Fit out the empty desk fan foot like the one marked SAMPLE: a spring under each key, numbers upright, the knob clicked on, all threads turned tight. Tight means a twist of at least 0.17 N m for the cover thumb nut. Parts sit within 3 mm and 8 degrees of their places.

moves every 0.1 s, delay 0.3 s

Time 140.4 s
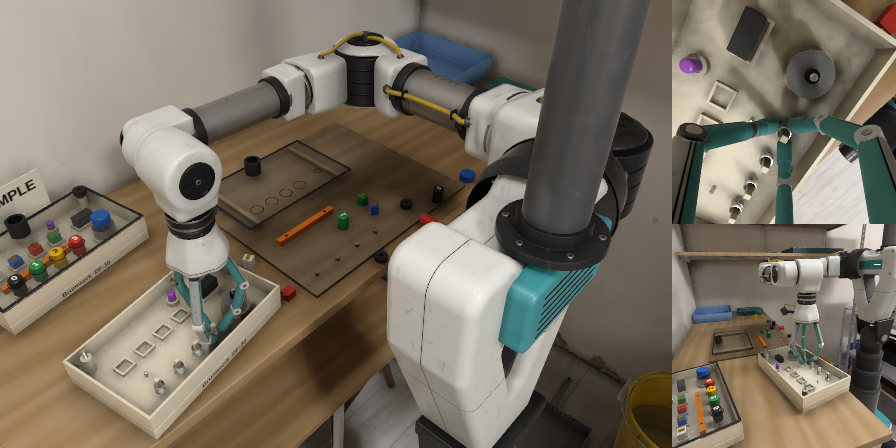C540 R456668390500600500585500447011t500489699i509505699m489507699e514596457

Rt500499500i500500501m501500500
Ri501501500m499500500
Rt500498500i501501500m498501500
Rt500498500i502501499m498501500
Rt500497500i502501500m498501500
Rt500494500i506504500m495502500
Rm496502500
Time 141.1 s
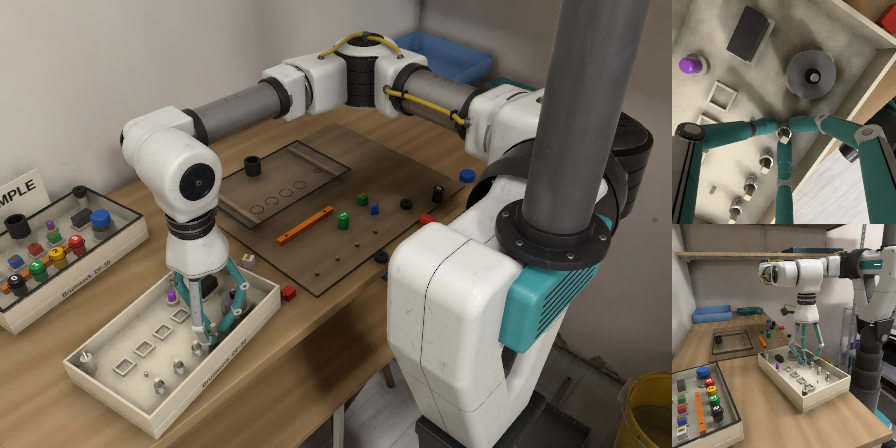C540 R456668390500600500585500447015t500487699i511506700m487508699e514596457

Ri504503500
Rt500499500i502501500
R501494499
R501483499
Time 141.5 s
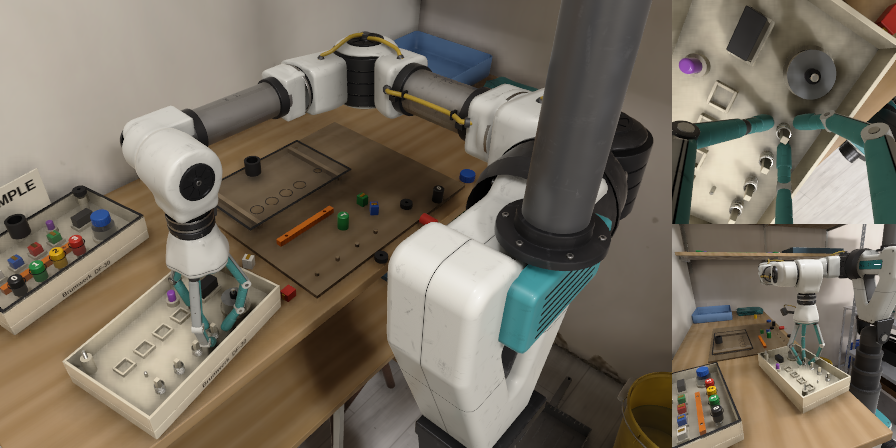C540 R456668390500600500585500447027t500481699i516510700m482510700e514596457

R503472506500501500500
R508463517500503500500
R515464532500504500500
R522468546500504500500
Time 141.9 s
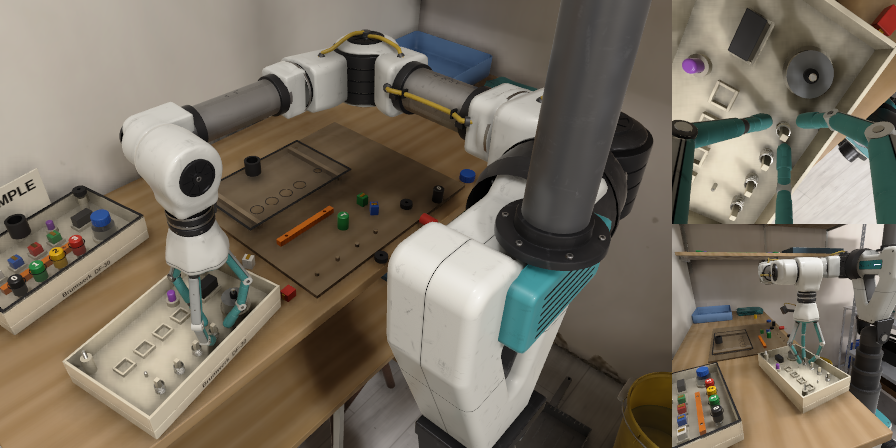C540 R457665390500600500585500447028t500480699i518510700m482510700e514594457

R528477556500504499500
R530485562500505499500
R531491564500505499500
R531497565500506500500
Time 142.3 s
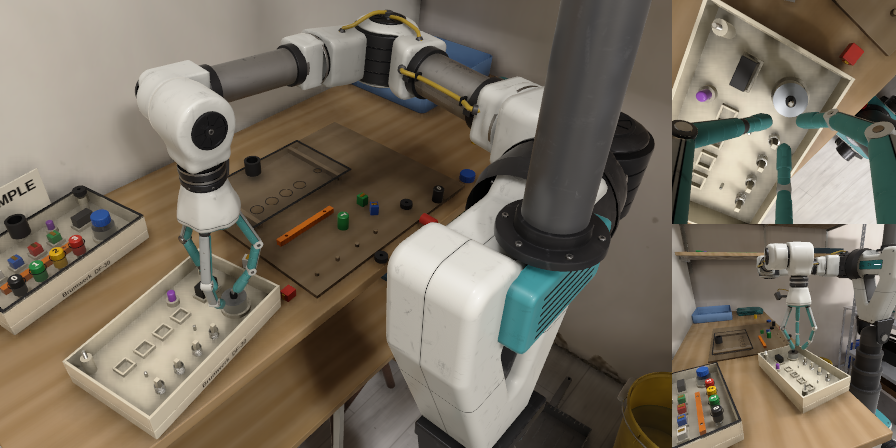C540 R463654403500600500583500444028t500480699i518510700m482510700e526589465

R531500564500506500500
R530504564501506500500e563501518
R530506564501506499500
R530509564501505499500
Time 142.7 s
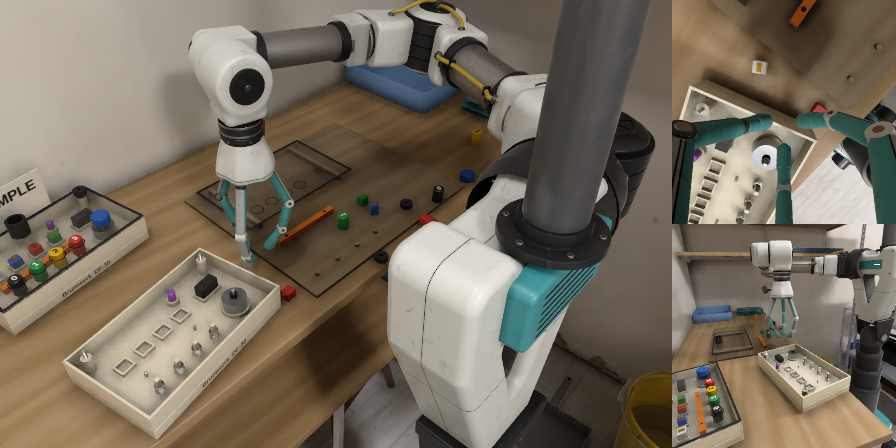C540 R473653424500600500579500439028t500480699i518510700m482510700e546589474

R528512560500505500500
R526515555500504500500
R521517543500504500500
R515520530501503500500
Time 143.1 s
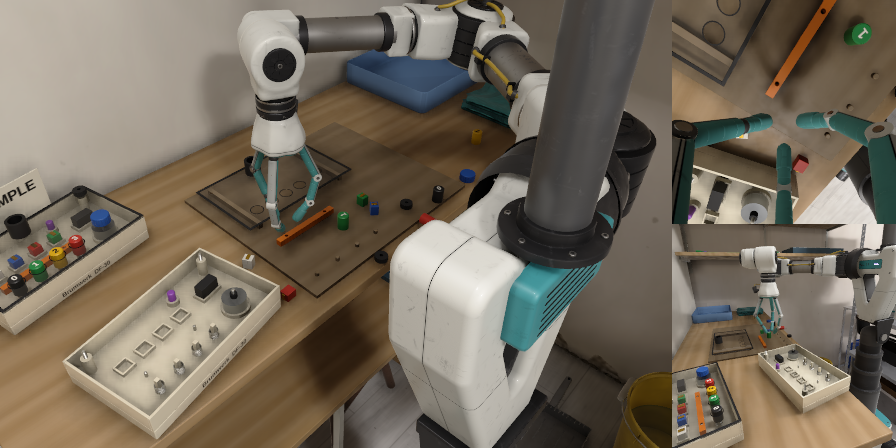C540 R483655445500600500575500434028t500480699i518510700m482510700e565589477

R508517517
R504512508
hold
hold
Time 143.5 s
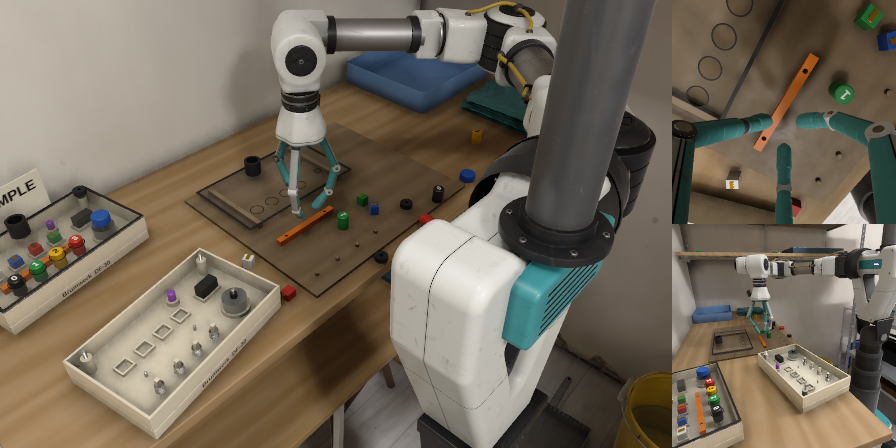C540 R489662457500600500573500431028t500480699i518510700m482510700e575592478

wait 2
R500504498
R500510497
R500517497
R500520498
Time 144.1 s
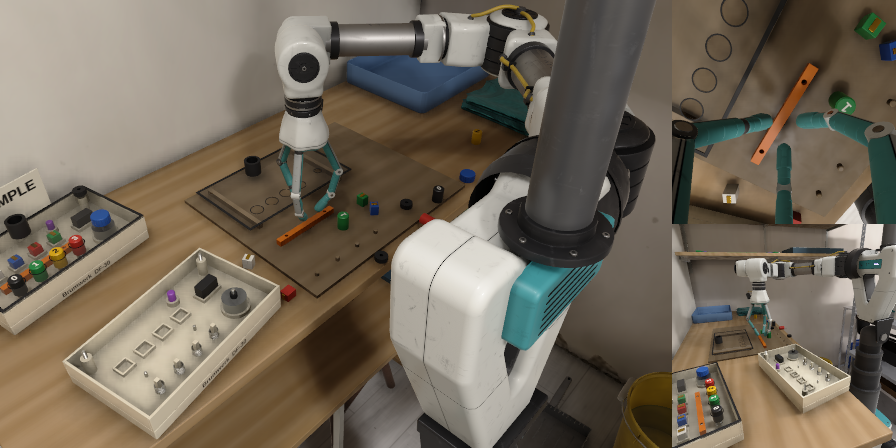C540 R489663458500600500572500431028t500480699i518510700m482510700e576593478

R501519498
R500515499
R500509499
hold
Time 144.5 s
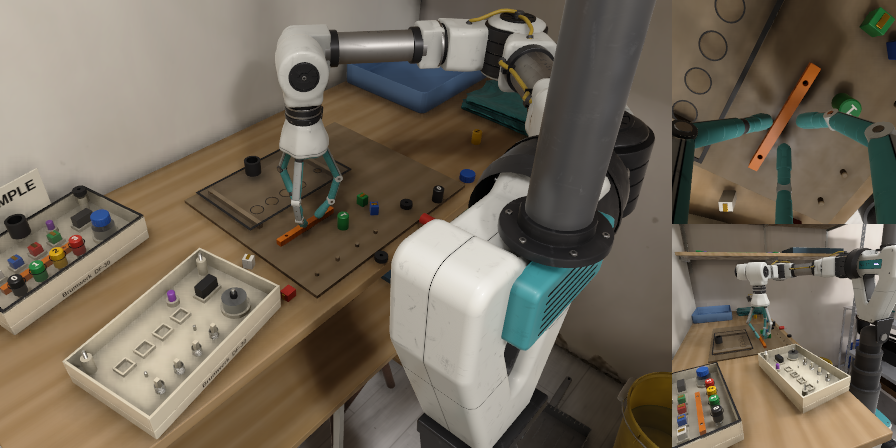C540 R489669457500600500572500431028t500480699i518510700m482510700e575595477

hold
hold
hold
Rt500505500i495497500m504497500
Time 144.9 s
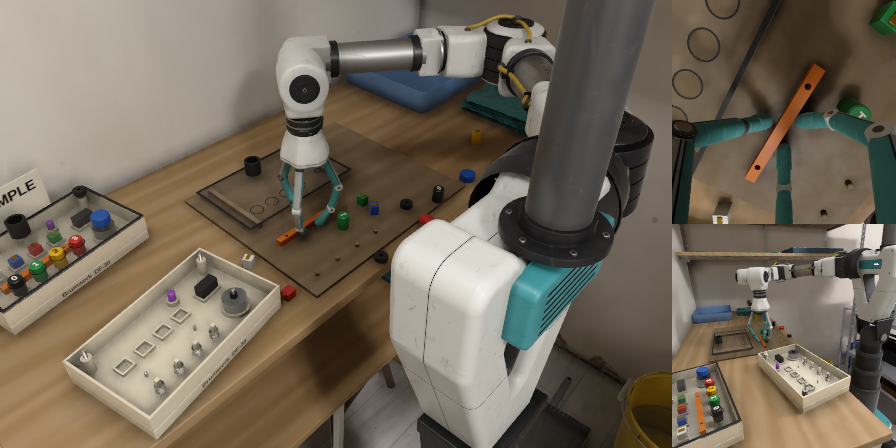C540 R489672457500600500573500431028t500480699i518510700m482510700e576597477

hold
Rt500505500m504497500
Rt500505500i495497500m505498500
Rt500501500m505498500
Rt500499500i495497500m500500499
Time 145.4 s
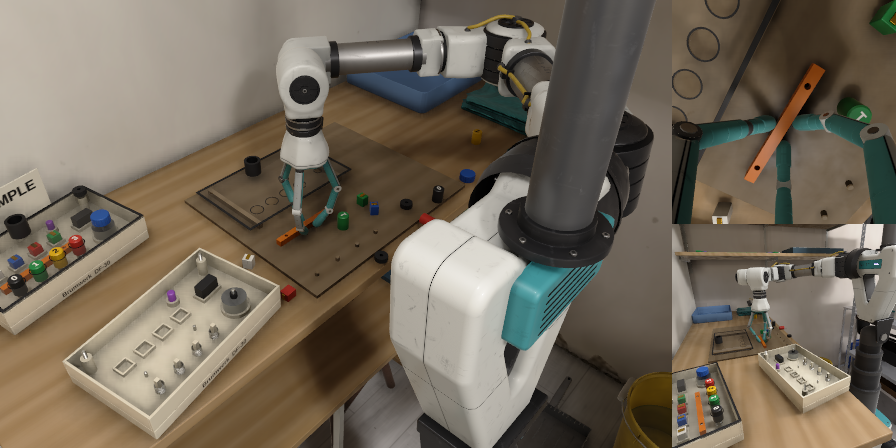C540 R489672457500600500573500431019t500484700i513508700m486508700e576597477

Rt500504498i497497498m503497498
Rt500510497i494495497m508495497
R500494498t500511497m508494497
R499483497
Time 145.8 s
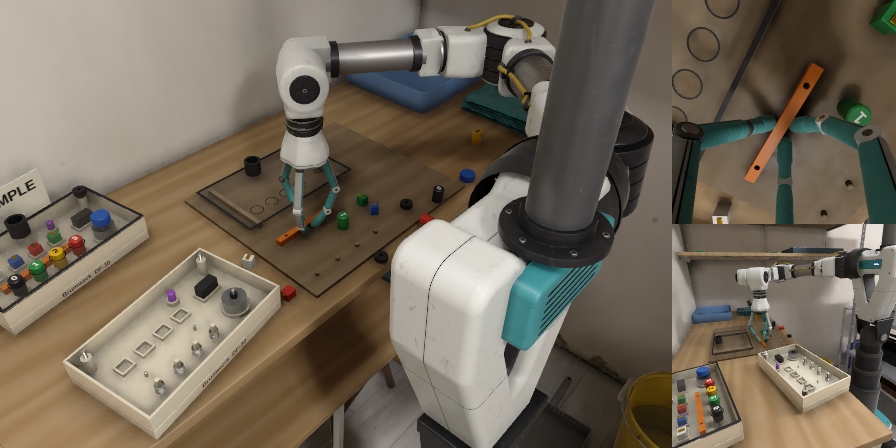C540 R489672457500600500572500431015t500484700i510507700m488507699e576597477

R494473489500499500500t500508498i495493497m503494498e493488501
R486467475500498500500m503493498e480486500
R477468460500497499500e465486499
R470472448500497499500
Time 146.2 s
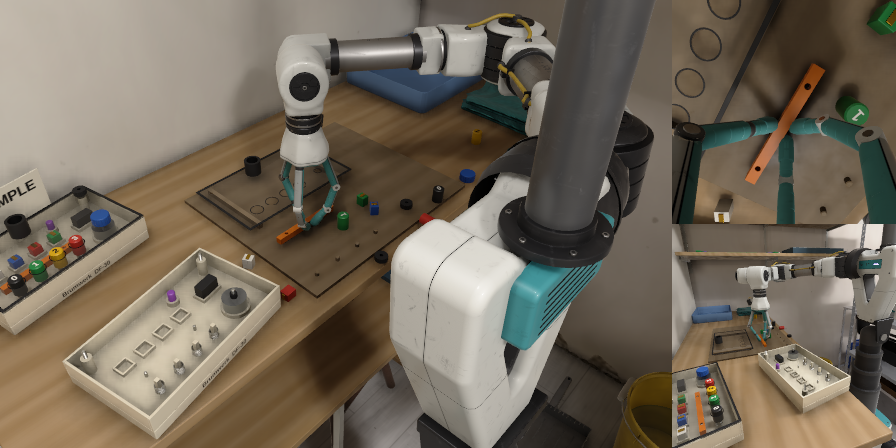C540 R489668457500600500573500431011t500486699i509507699m492507698e575595477

R466478441500496499500i494495498m505495498
R464482437500496500500
R463486436500495500500
R463488435500495500500
